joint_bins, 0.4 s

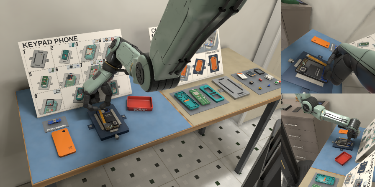R joints 36 22 58 34 -93 -91, 504 -172 41, -19 8 -98, 55 83 -4, 0, tips 23 43 129, 25 67 131, 8 53 77, -13 51 69. Torso joints 790. Camera -8 363 682, 41 -68 -60, -83 -56 7

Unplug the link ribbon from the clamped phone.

127 127 130 128 127 129 0 128 128 128 128 128 128 128 128 129 128 128 128 128
